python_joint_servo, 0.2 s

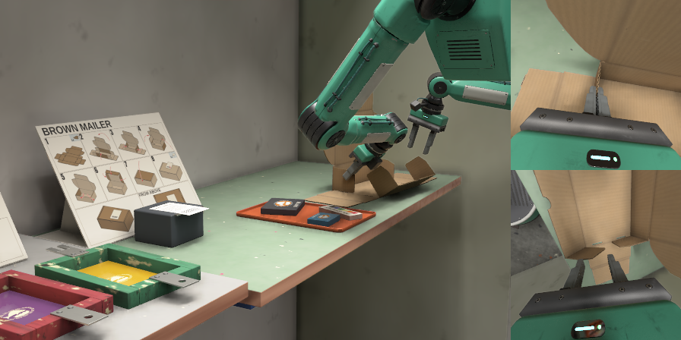R joints 13 46 -33 119 36 -85 -61, 502 -286 128, 29 5 -96, 93 23 30, 45. L joints 39 11 -82 90 -3 -87 93, 562 -32 57, 66 15 -74, 22 -98 0, 2. Torso joints 796. Base. Camera -835 1398 418, 78 -60 -17, -61 -79 0
right.servo_j([0.233, 0.795, -0.571, 2.080, 0.626, -1.491, -1.058])
right.gripper.move(0.045)
left.servo_j([0.676, 0.184, -1.437, 1.572, -0.059, -1.525, 1.618])
left.gripper.move(0.002)
torso.move(0.796)
base.move(0.000, 0.000, 0.000)

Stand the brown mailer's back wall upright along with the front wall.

right.servo_j([0.234, 0.795, -0.571, 2.076, 0.627, -1.489, -1.060])
left.servo_j([0.674, 0.183, -1.428, 1.561, -0.013, -1.508, 1.594])
left.gripper.move(0.000)
